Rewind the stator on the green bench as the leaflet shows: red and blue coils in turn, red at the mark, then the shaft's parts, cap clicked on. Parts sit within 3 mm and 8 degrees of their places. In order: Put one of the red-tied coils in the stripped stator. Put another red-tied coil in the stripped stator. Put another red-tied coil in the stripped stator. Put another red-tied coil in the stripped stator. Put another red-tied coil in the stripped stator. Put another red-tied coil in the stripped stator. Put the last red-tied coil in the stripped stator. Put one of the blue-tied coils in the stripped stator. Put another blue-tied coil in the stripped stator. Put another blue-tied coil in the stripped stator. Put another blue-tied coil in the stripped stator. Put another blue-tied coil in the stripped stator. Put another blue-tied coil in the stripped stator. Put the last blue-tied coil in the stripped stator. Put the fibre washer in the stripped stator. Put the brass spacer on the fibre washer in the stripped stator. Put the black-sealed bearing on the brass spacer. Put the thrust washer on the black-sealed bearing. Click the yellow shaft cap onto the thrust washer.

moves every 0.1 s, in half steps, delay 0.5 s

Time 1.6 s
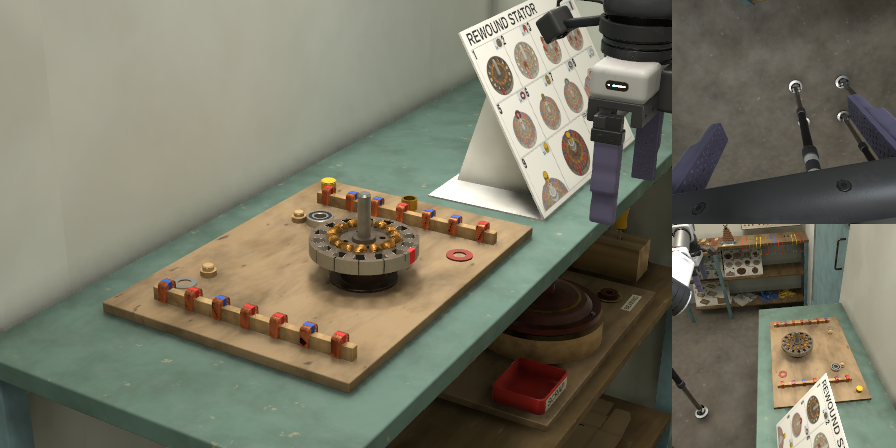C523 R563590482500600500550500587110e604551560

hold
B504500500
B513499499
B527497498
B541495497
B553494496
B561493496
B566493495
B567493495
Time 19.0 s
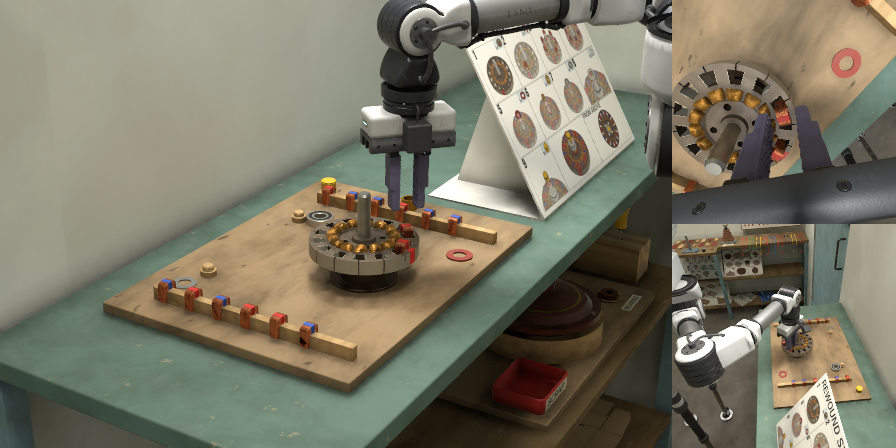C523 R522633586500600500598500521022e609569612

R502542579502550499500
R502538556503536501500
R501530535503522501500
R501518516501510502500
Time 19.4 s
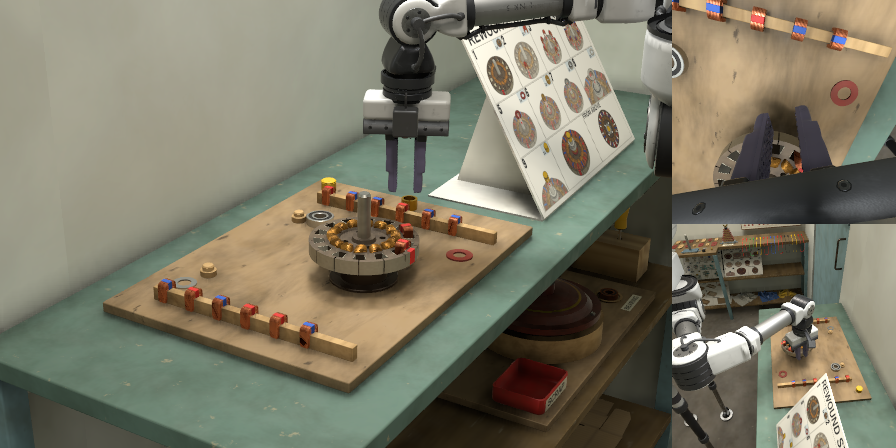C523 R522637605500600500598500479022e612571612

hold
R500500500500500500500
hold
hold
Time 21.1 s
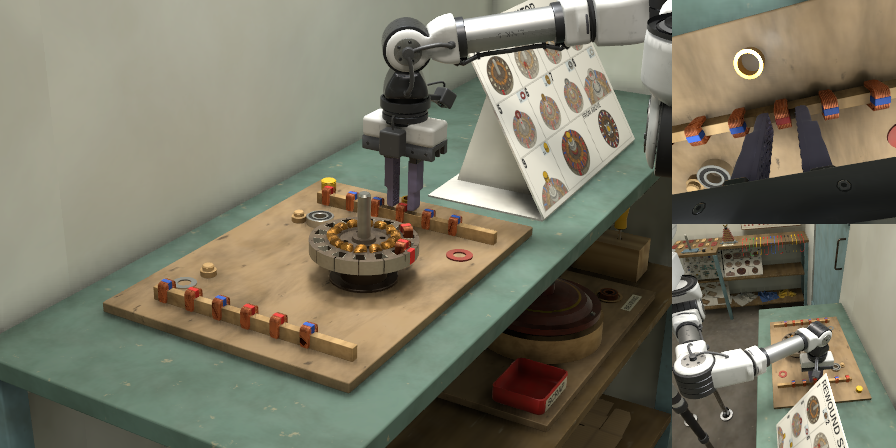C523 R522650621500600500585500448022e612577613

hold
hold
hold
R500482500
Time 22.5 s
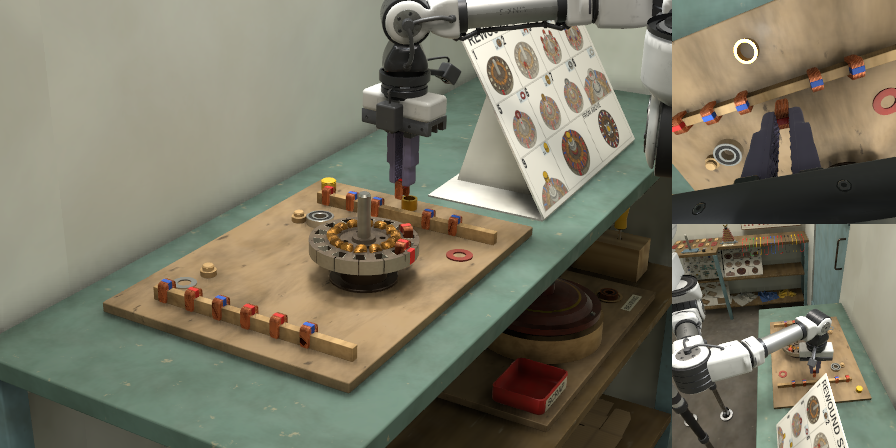C523 R521638617500600500574500433011e611571612

R483490447498566501500
R483494447498564501500
R483496450500562500500
R485500453500558500500
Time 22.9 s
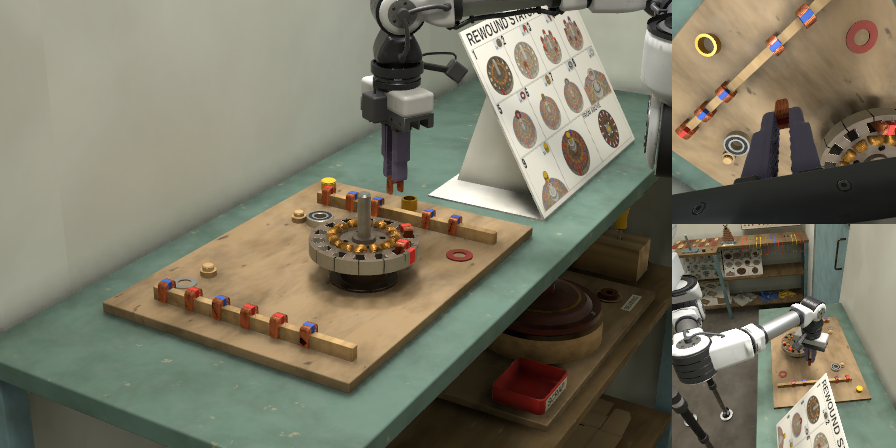C523 R518633606500600500540500409011e608565611

R487502461500550500500
R492506472500536500500
R496508482500524500500
R496506490
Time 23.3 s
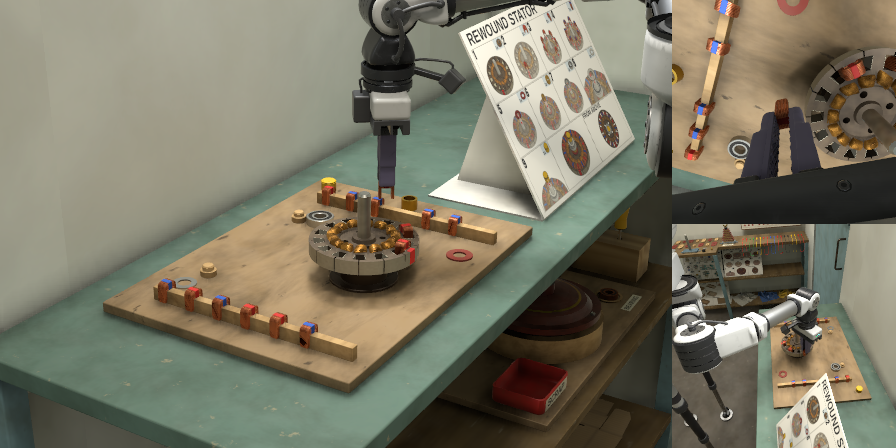C523 R514632596500600500497500400011e603560610

hold
R500500500
hold
hold
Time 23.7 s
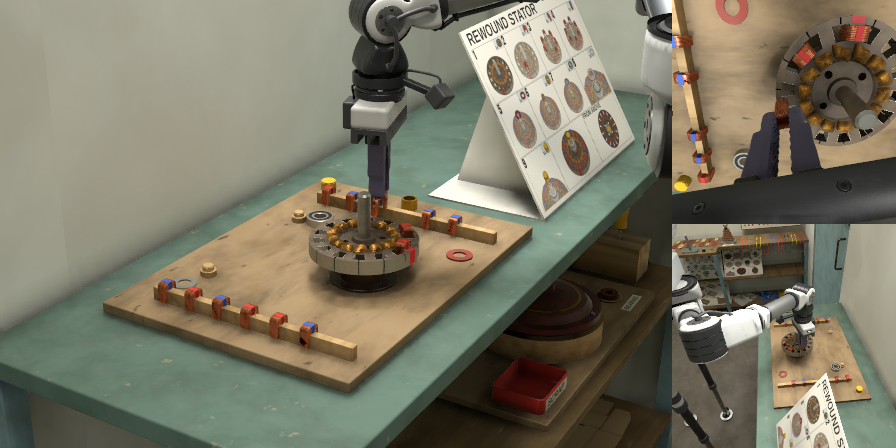C523 R513633590500600500470500405011e599558610

hold
R500510500500502500500
R500520500
R500526500
R500524500
R500522500
R500518500
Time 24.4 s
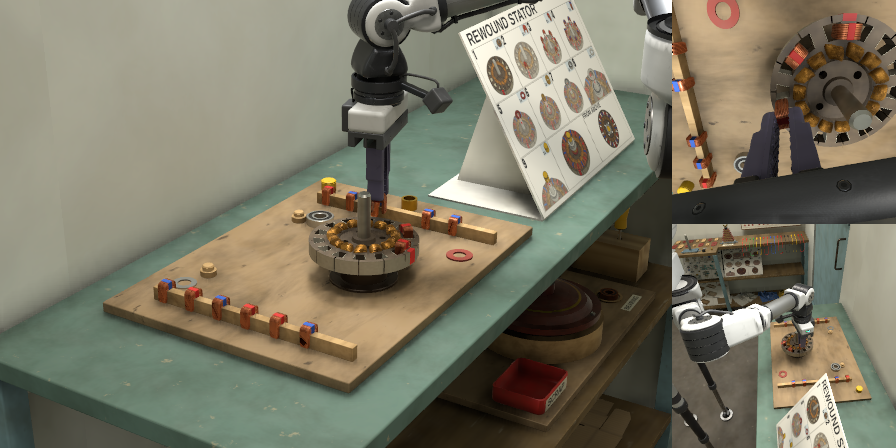C523 R512633589500600500468500405011e599558610

R500510500
hold
R500500500
hold
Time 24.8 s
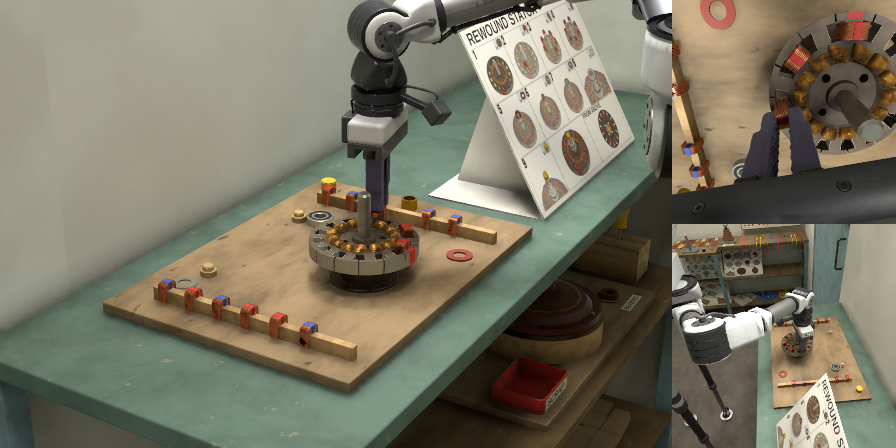C523 R513638589500600500467500405011e598560611

hold
R500500500500500500511
hold
hold
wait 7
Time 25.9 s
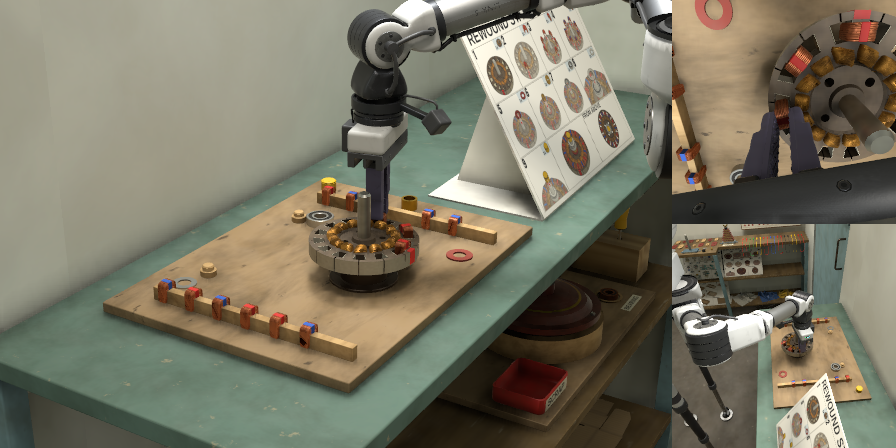C523 R512640589500600500468500405011e598561611

R498476508500494500500
R495452518500486500500
R489450535500472500500
R482466551500460500500
R476486567500448500500
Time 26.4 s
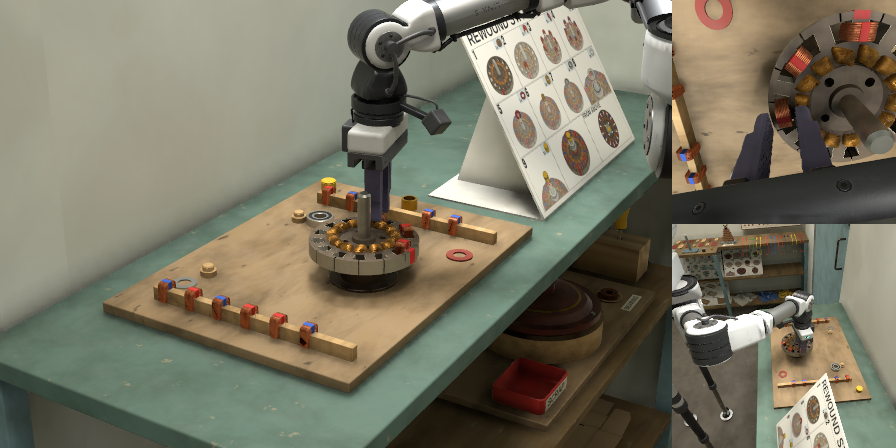C523 R512640589500600500468500405022e598561611

R472498576500440500500
R472512579500436500500
R472520579500434500500
R472528579500436500500
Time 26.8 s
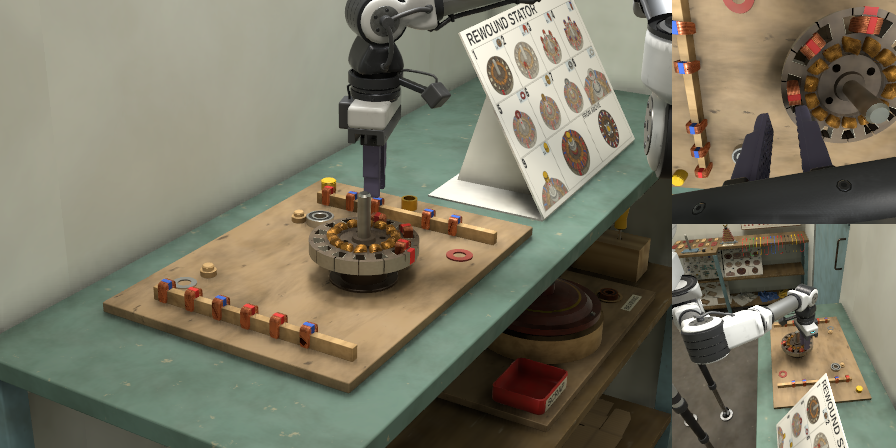C523 R510631596500600500485500401022e599559610

R473532581500436500500
R473536578500436500500
R473538578501436502500
R474538571501442502500
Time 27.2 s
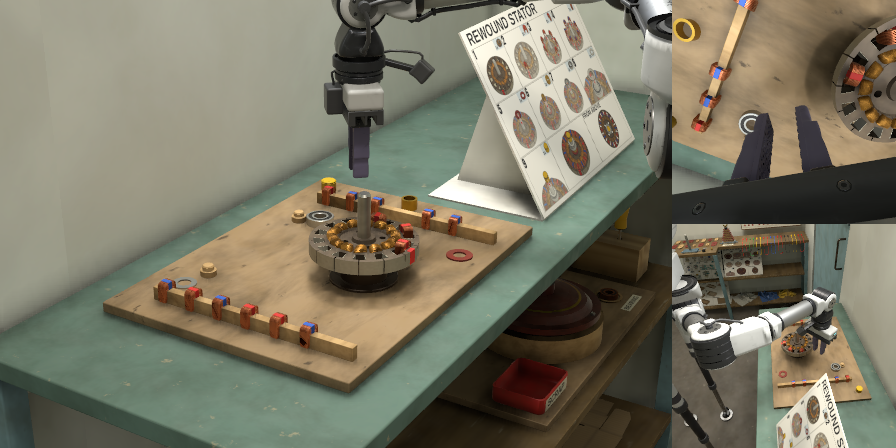C523 R505633611500600500527500404022e595566612

R477534562503450501500
R484530546503462501500
R490522530501476502500
R496514512500488500500
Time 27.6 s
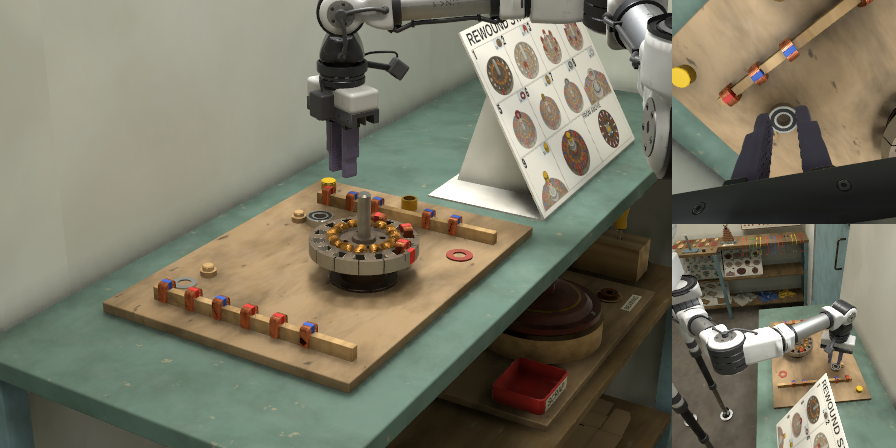C523 R499640627500600499566499425022e589574614

R498504504
hold
hold
hold
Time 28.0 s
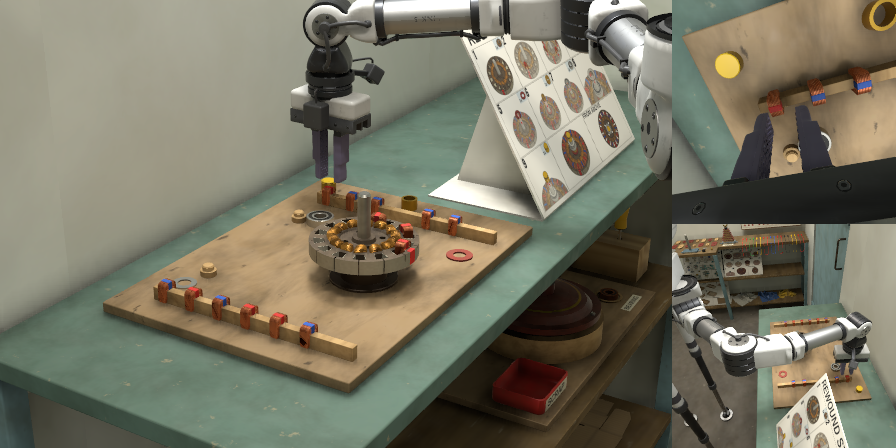C523 R496646637500600500584500446022e583579614

R500508500
R498516501
R498518501
R500514500
hold
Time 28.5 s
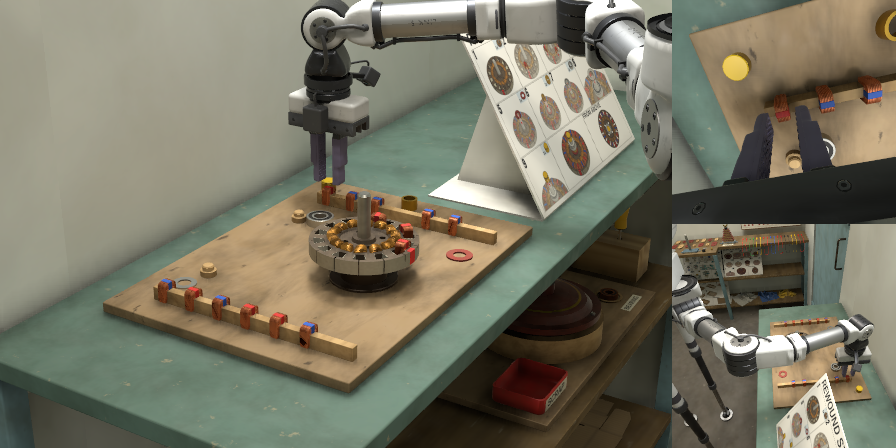C523 R496646638500600500585500447022e583579614

hold
hold
R501500502501500502478
hold
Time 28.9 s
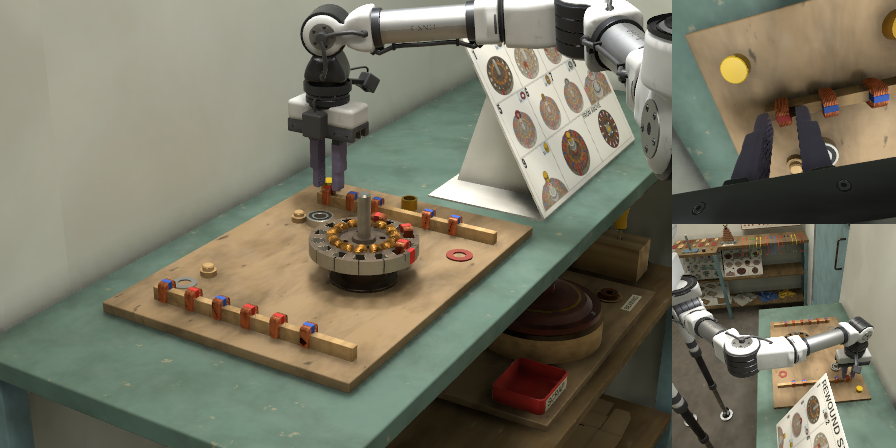C523 R495649638500600500585500447022e582581614

R500500500
hold
hold
hold
hold
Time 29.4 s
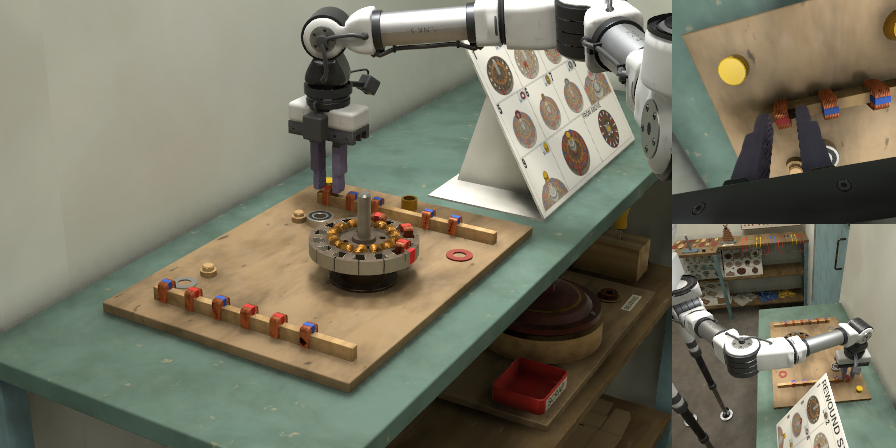C523 R496650638500600500585500447022e583581614

hold
R500482500
R499464498
R501452490500502500500
R502454477499506498500
R504458457499510498500
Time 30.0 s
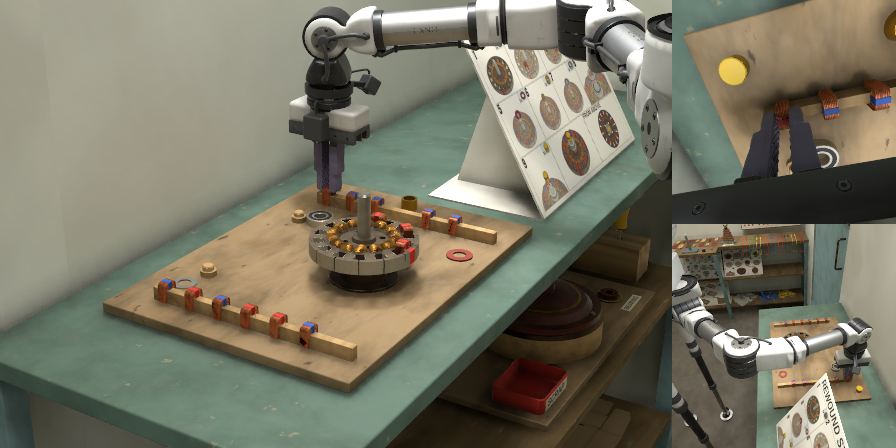C523 R495650638500600500585501447011e583581614

R506464437500516500500
R507468418500522500500
R510472406500524500500
R508478400500524500500
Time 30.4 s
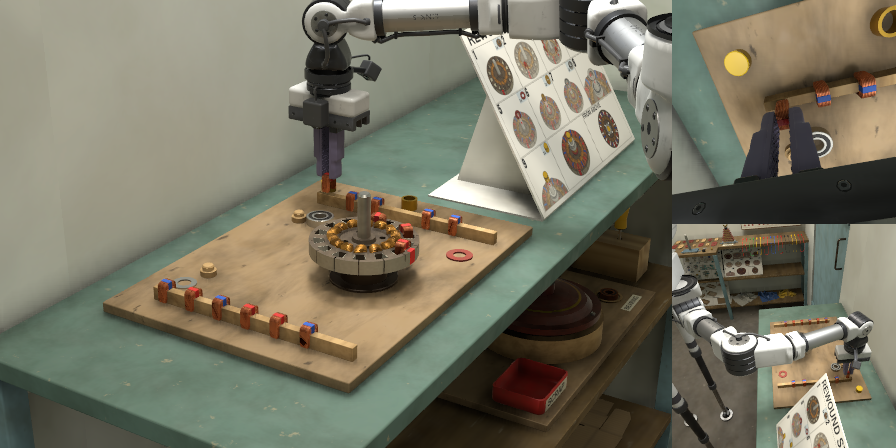C523 R496642636500600500584500446011e584576614

R508482400498526501500
R508486400497526499500
R509492402497526499500
R507496410500522500500
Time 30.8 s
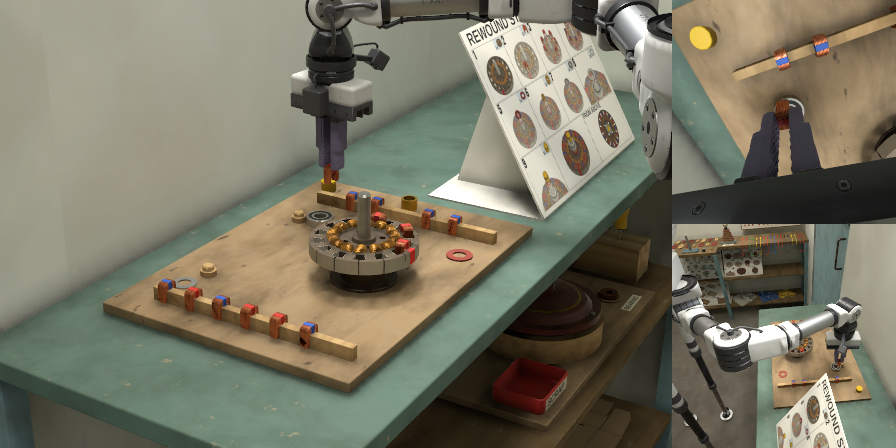C523 R497635620500600501576501435011e587571613

R506500423500520500500
R505504445500514500500
R504508465497510499500
R502506485
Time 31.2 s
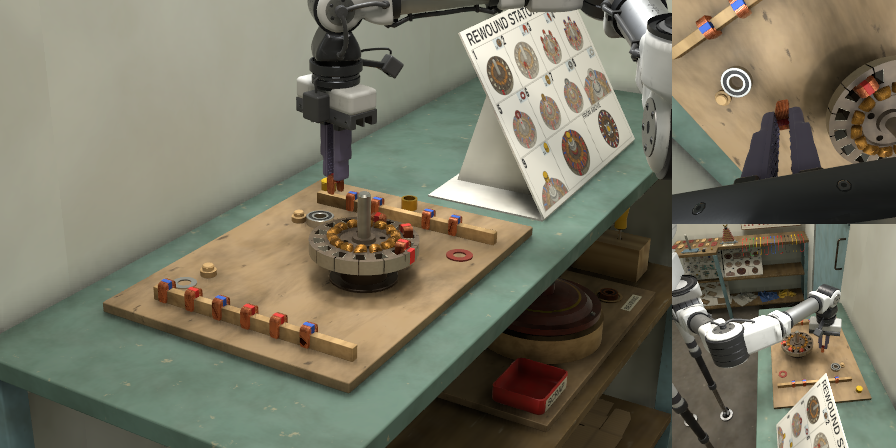C523 R499632600500600500563500423011e589566612

hold
R500500500
hold
hold
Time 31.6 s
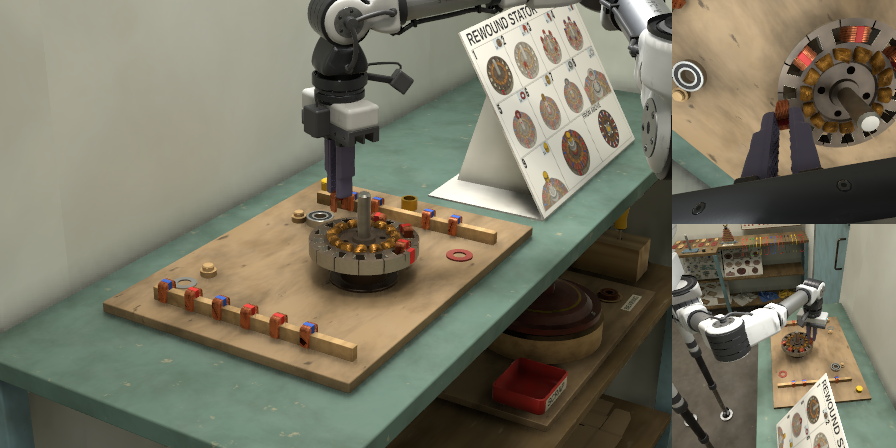C523 R500633588500600500554500416011e587564612

R500510500
R501520502503500501500
R501526502
R500524500
R499522498
R500518500
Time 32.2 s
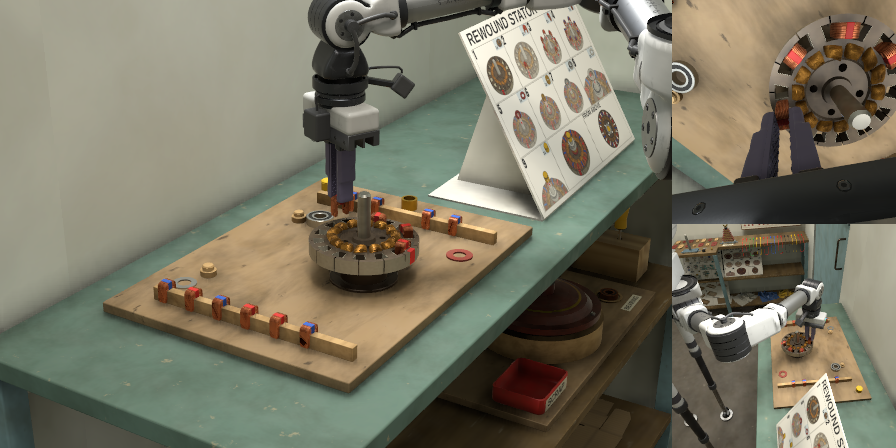C523 R500634588500600500554500416011e587564612

R500510500
hold
hold
R500500500500500500511
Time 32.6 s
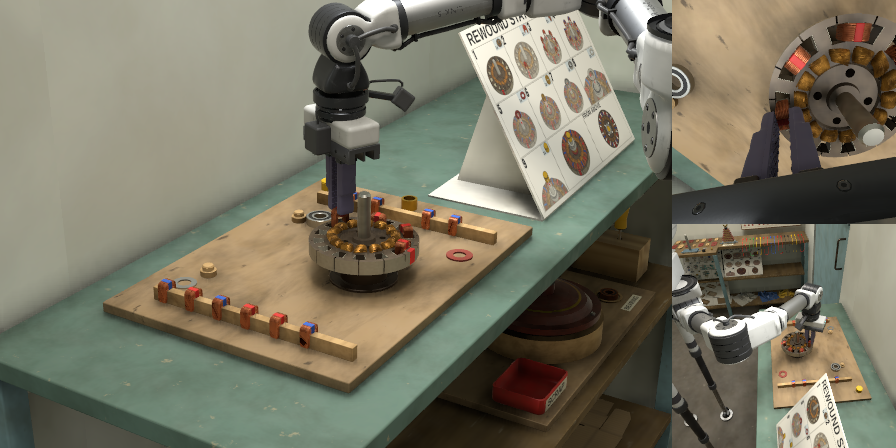C523 R500638588500600501554501416011e587566612

hold
hold
hold
hold
hold
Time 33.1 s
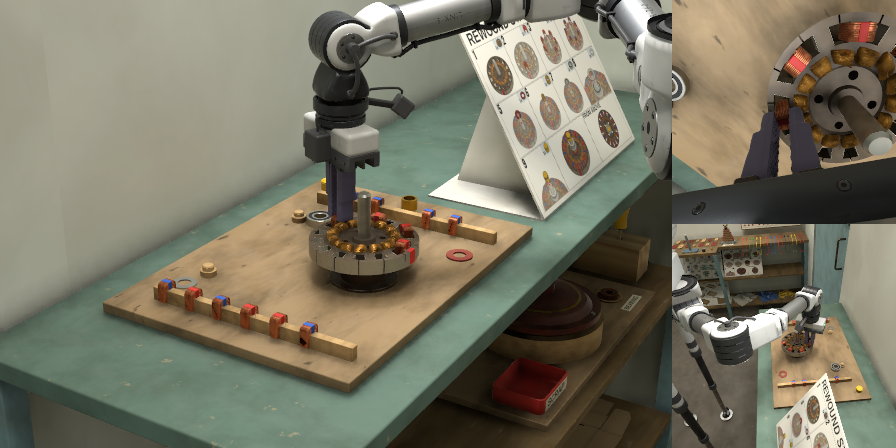C523 R500640588500600501554501416011e586567613

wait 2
R500496500
R498492501
R491488494500498500500
R480486484500494500500
R462488470500490500500
R444494455500484500500
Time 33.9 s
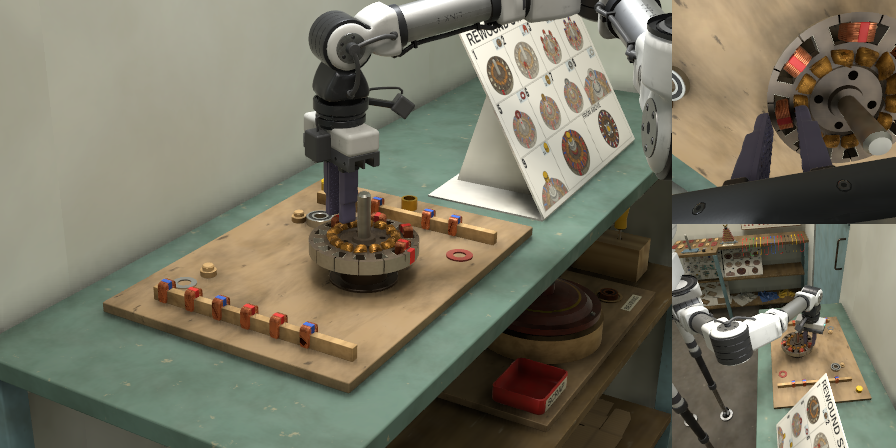C523 R500640588500600500554501416022e586567613

R426502442500478500500
R416508434500476500500
R413514432500476500500
R413518432500474500500
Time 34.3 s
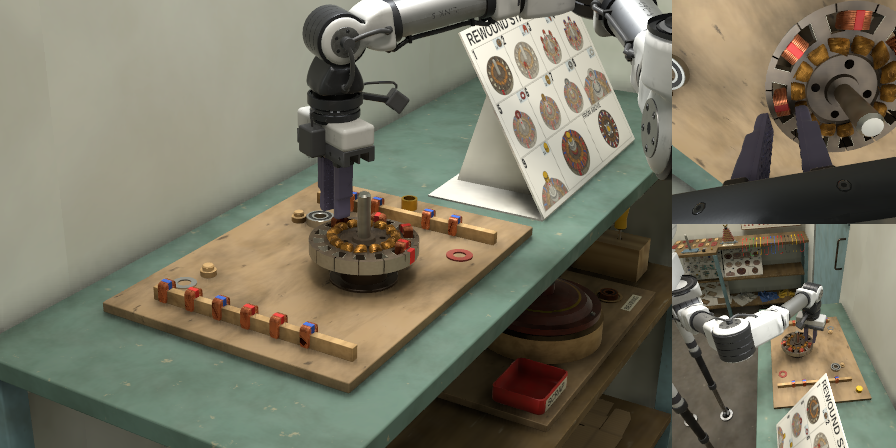C523 R496637585500600501557501418022e582566612

R413522432500474500500
R413524432498474501500
R421526438498478501500
R432524448501480502500
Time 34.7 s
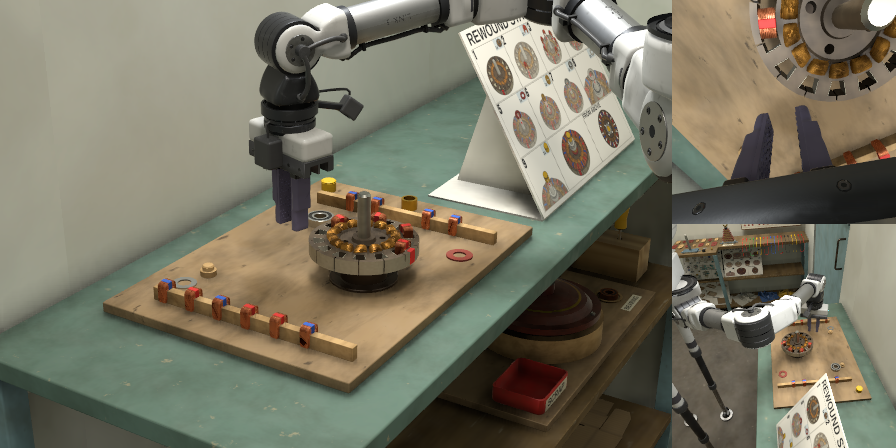C523 R480638573500600501569500428022e563568608

R451520463501486502500
R468516475501490502500
R486510490
hold
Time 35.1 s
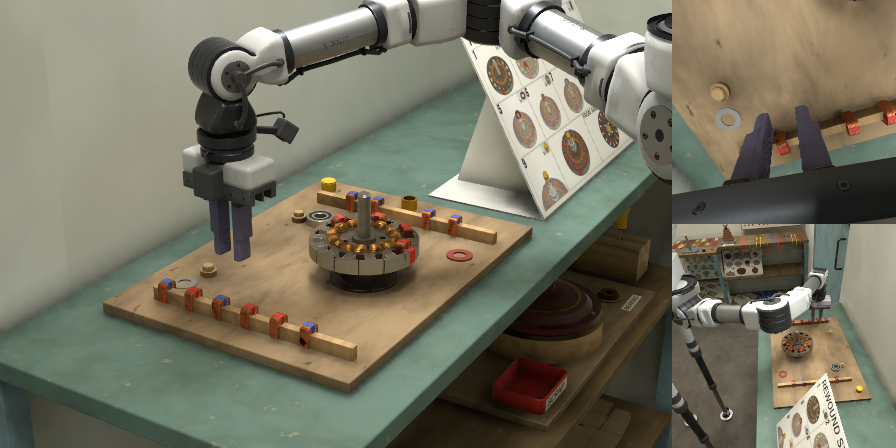C523 R463643559501600500581499441022e544573599

hold
hold
hold
R498508501
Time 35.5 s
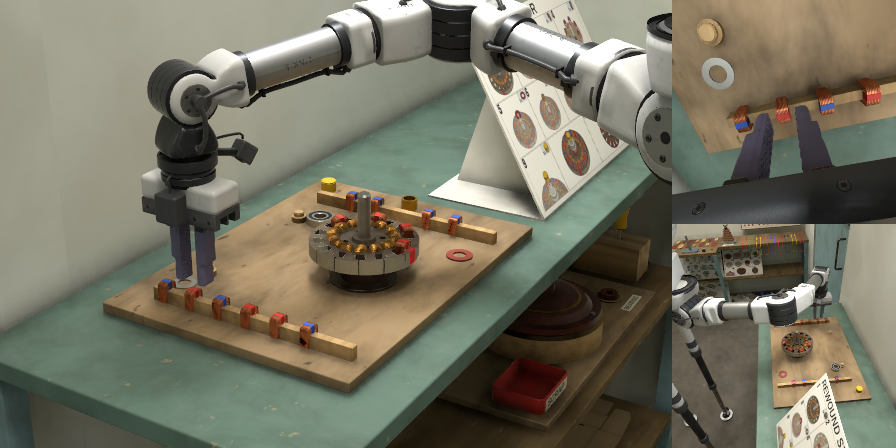C523 R456646554500600501585500447022e536575594

R498516501499498498500
R500520500
R500514500
hold
R499502498
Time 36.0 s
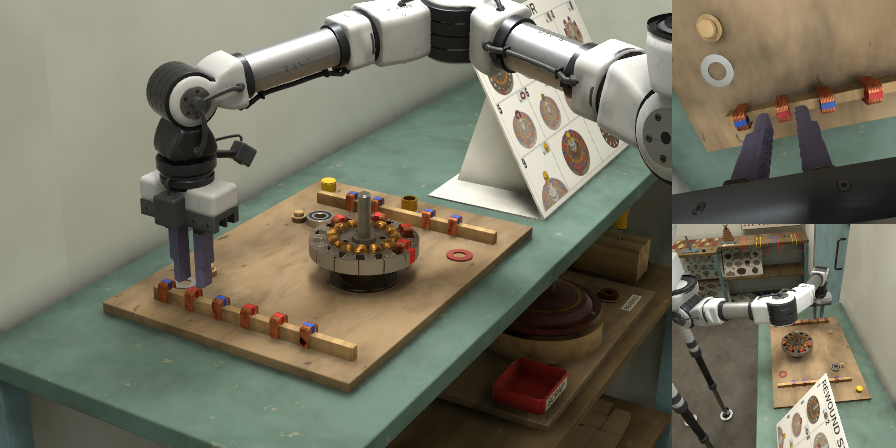C523 R456646554500600501585501447022e536576594

R499502498500500500478
hold
hold
hold
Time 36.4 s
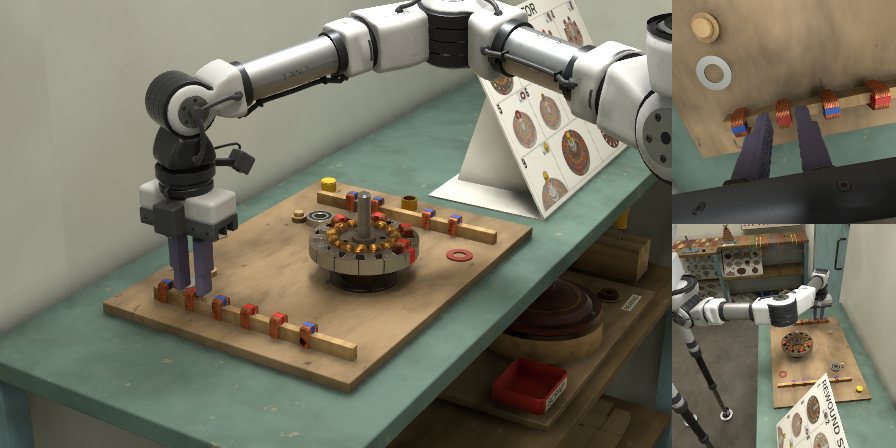C523 R456649554500600500585500448022e536577594

hold
hold
R502480499
R503462501
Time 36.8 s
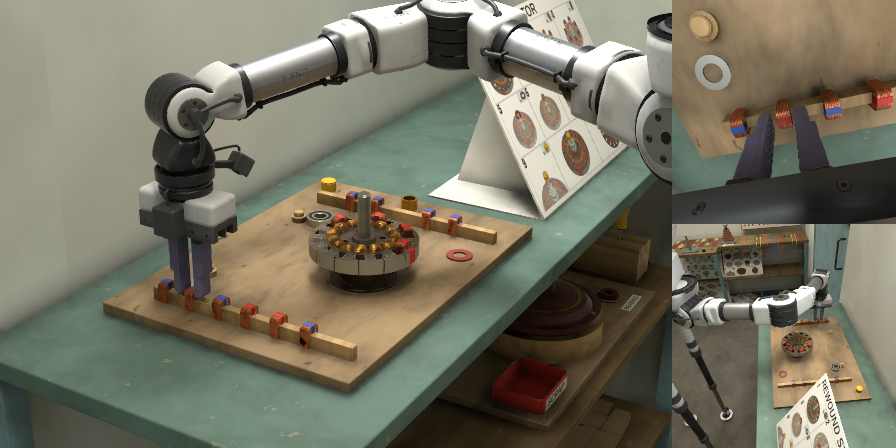C523 R456650554500600500585500448011e536577594

R509450506501498502500
R521452515500494500500
R540456527500486500500e545484531
R559462538500478500500e560486540
R579468550500474500500
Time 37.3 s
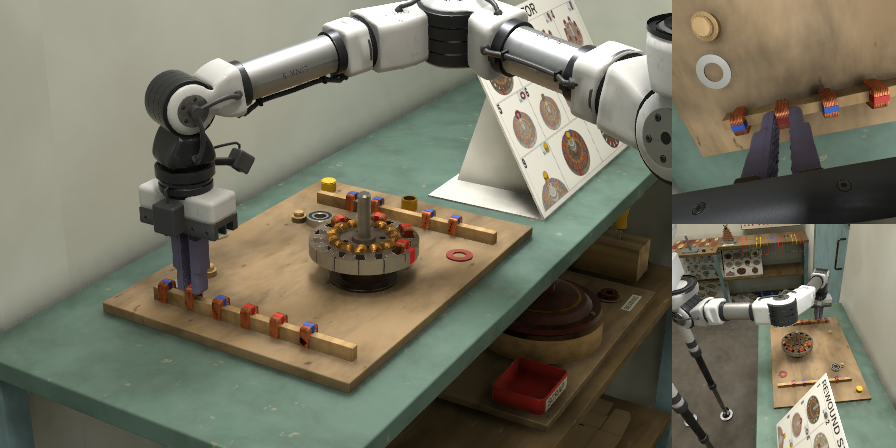C523 R456646554500600500585500448011e536576594

R589472555499470498500
R593478557499468498500
R591484559499468498500
R585490553499472498500
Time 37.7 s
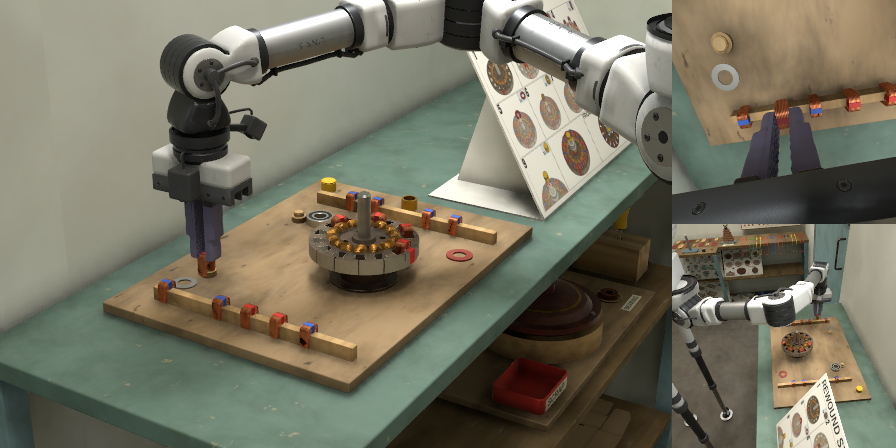C523 R463637558499600501590501456011e544572599

R574496546501476497500
R553502533502482499500
R534506521500488500500
R515506509
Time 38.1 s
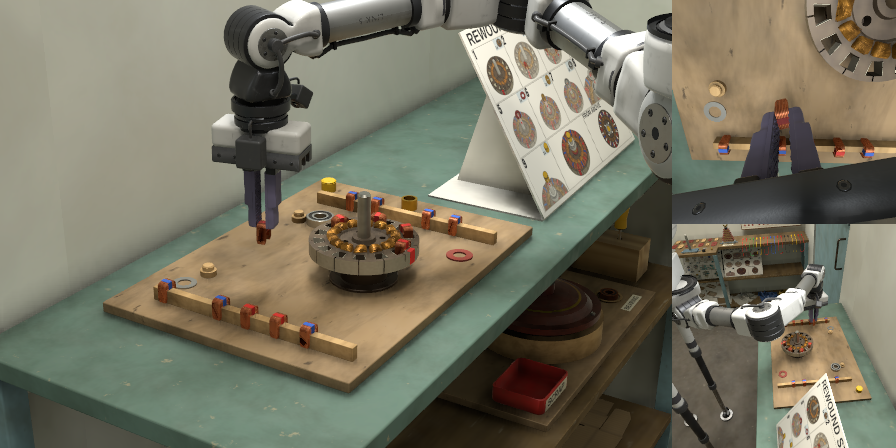C523 R481633570499600500597501476011e564569608

hold
hold
hold
R500510500
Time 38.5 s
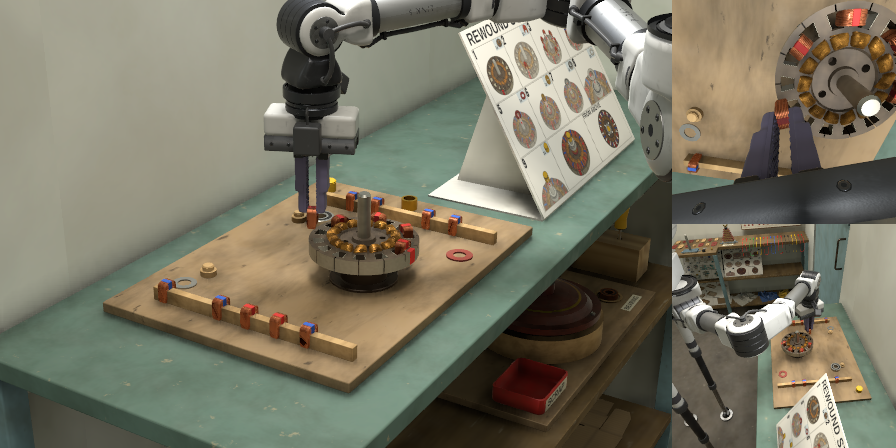C523 R493633576499600500599501489011e577569612

R500520500500502500500
R500526500
R500524500
R500522500
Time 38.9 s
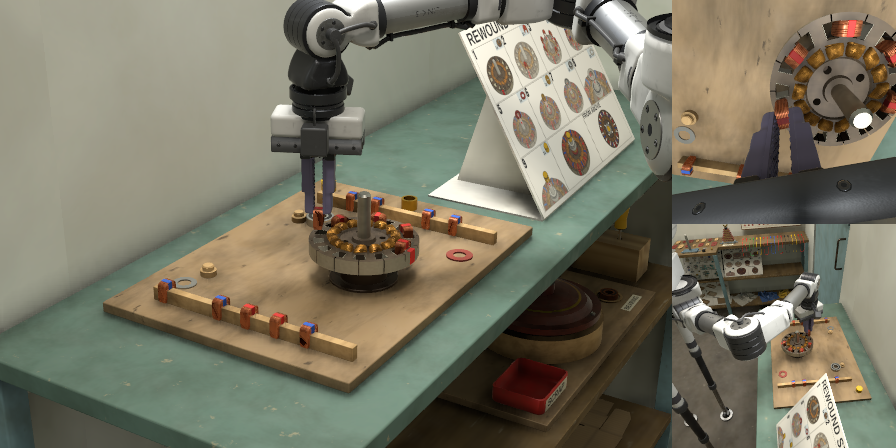C523 R493633577500600500599500490011e577569612

R500518500
hold
R500504500
hold
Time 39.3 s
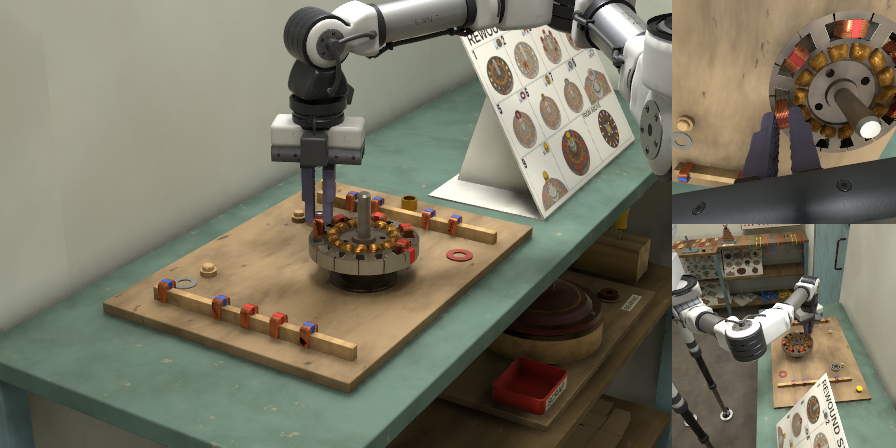C523 R494637577500600500599500489011e577571612

hold
R500500500500500500511
hold
hold
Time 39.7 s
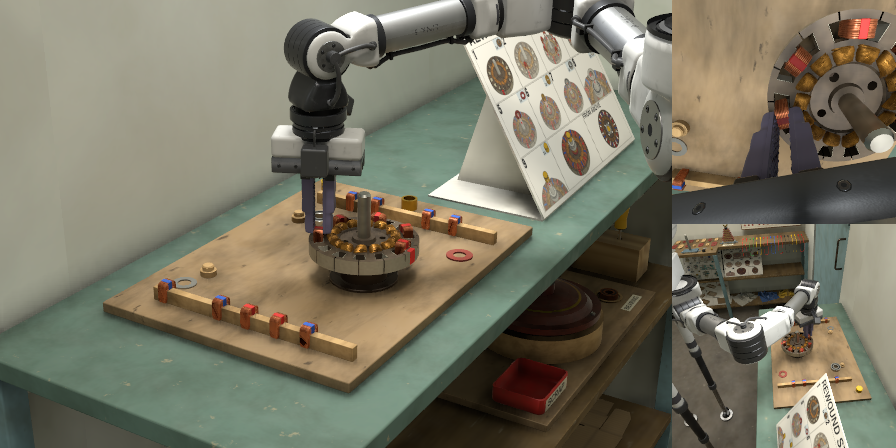C523 R493640577500600500599500489011e577573612

hold
hold
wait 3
R499488498
R496478493500502500500
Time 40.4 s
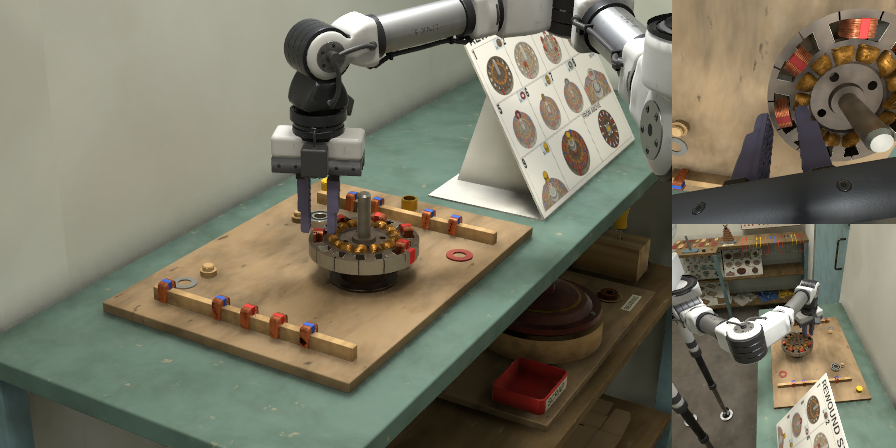C523 R493640577500600500599500489022e577573612

R486480478500508500500
R476492458500516500500
R463506433500524500500
R452516417500530500500
R446522406500534500500
R445528405500536500500
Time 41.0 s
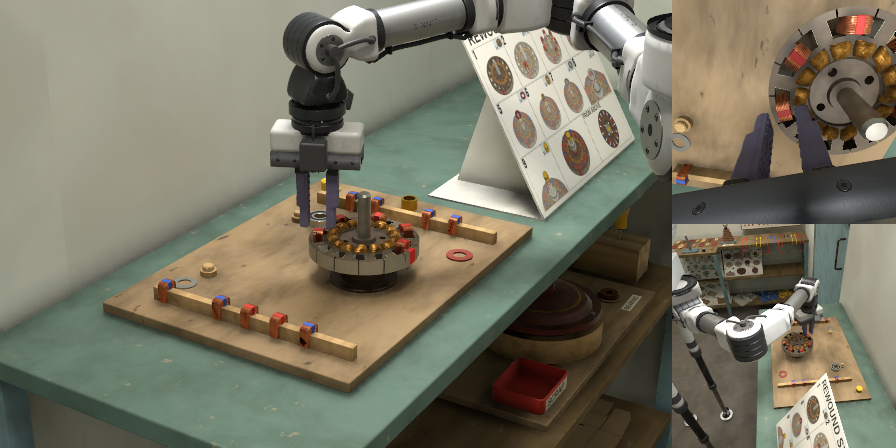C523 R492637575500600500599500487022e575571612

R449530411500534500500
R457530423500528500500
R469524444500520500500
R480520465499512503500
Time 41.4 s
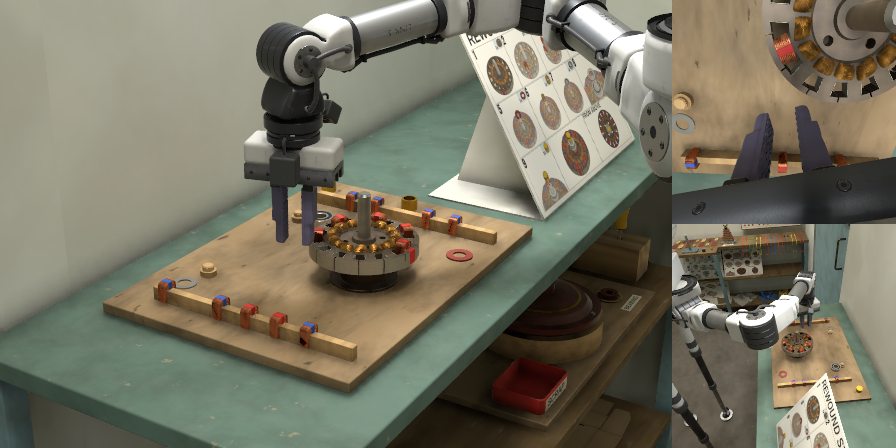C523 R484639560500600500595500468022e560571607

R490512485499506503500
hold
hold
hold
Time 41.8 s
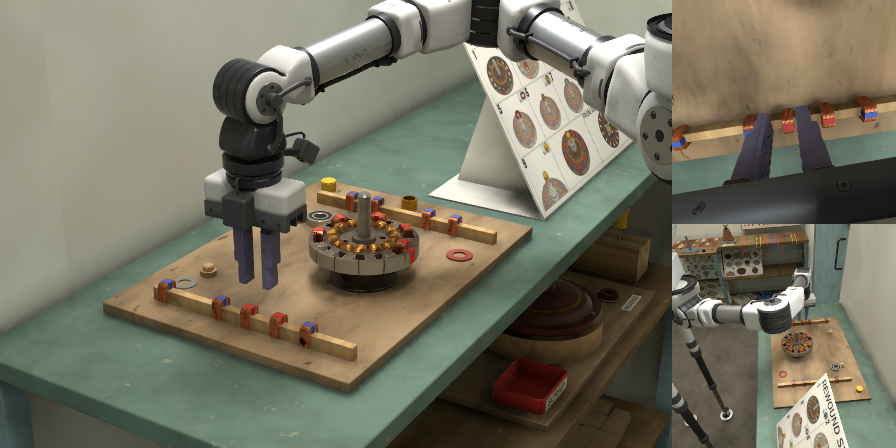C523 R475645544501600500586499450022e545573600

R500506500
R500514500500498500500
R500518500
R500514500
R500508500
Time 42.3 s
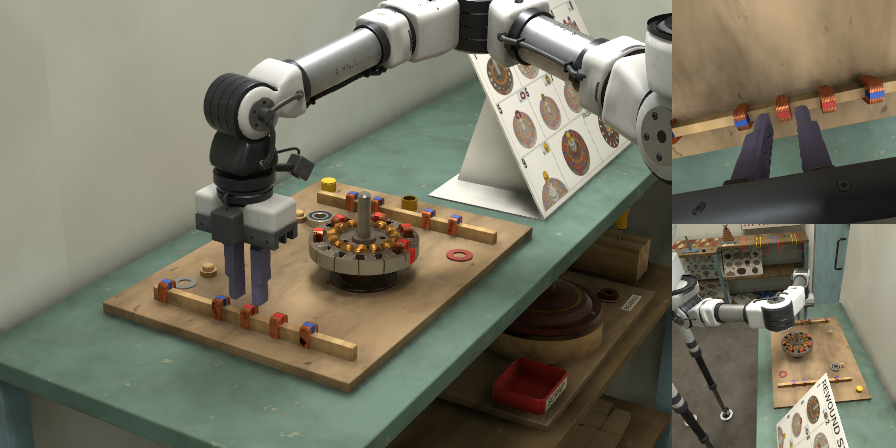C523 R474646543500600500585500447022e543574599

hold
hold
R500500500500500500478
hold
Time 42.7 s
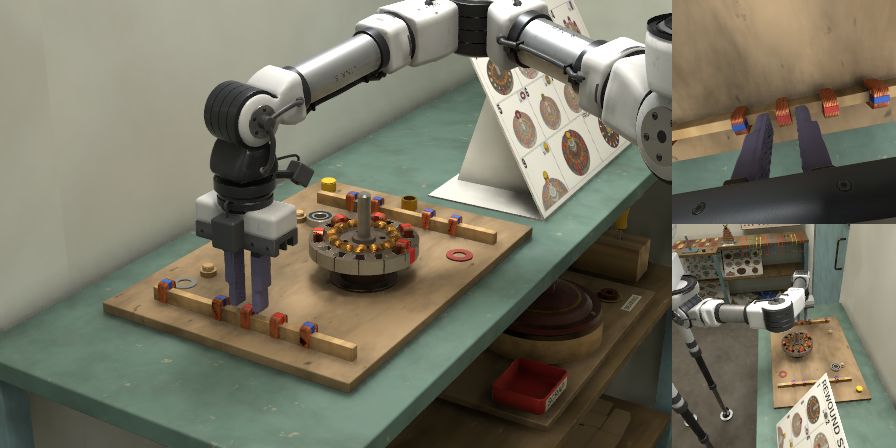C523 R474649543500600500585500448022e543575599

hold
hold
hold
hold
R500480500
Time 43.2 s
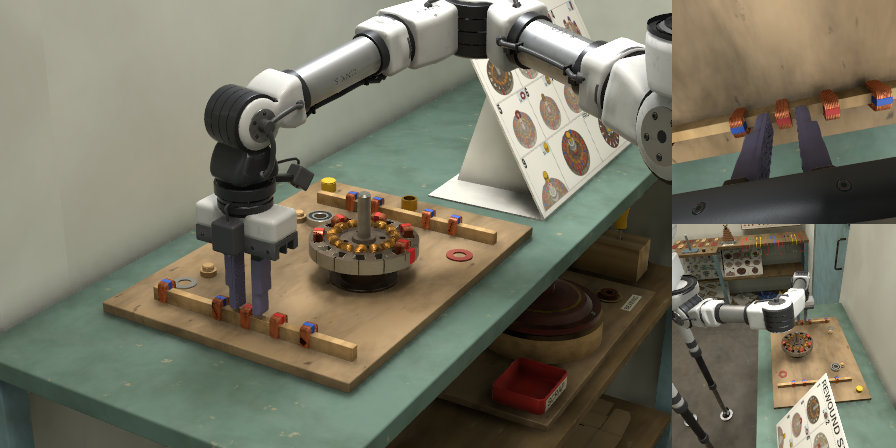C523 R474650542500600500585500448021e543575599

R501462502
R505452504500494500500
R510456508500486500500
R517460515500472500500
R525464525499458498500
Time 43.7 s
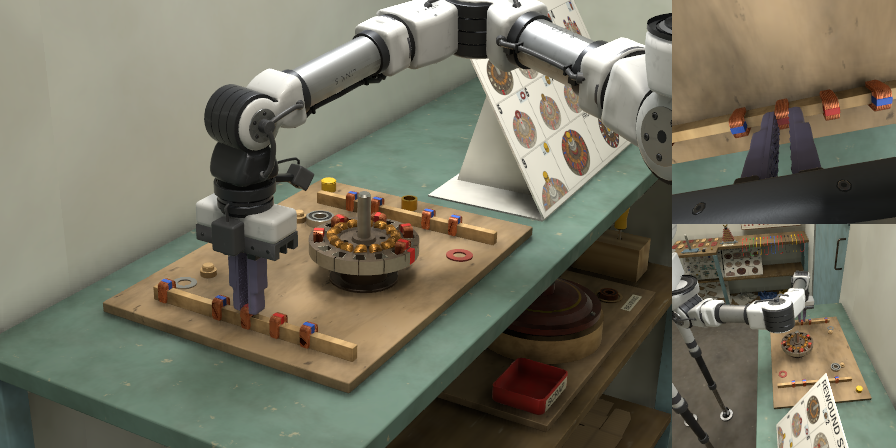C523 R474649542500600500585500448011e543575599

R535470533501448497500
R537474536500440500500
R539478537500436500500
R541482538500436500500
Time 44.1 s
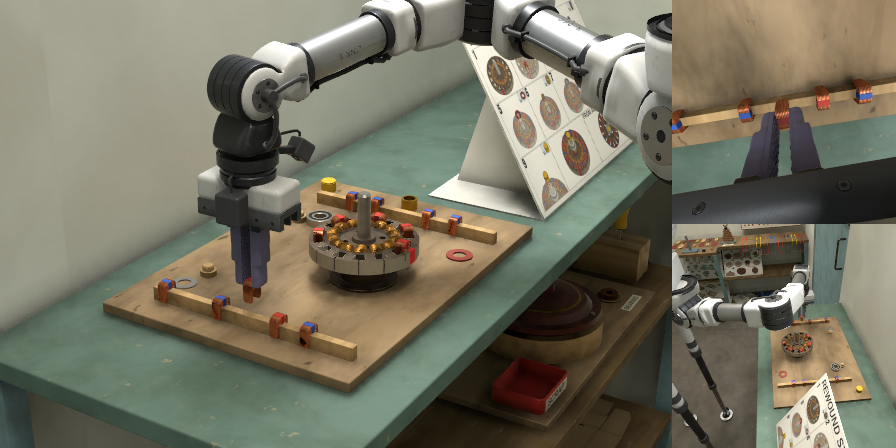C523 R475640544499600500590501456011e546570600

R541486538502436499500
R541490538502436499500
R538494538501436497500
R538498538499438498500
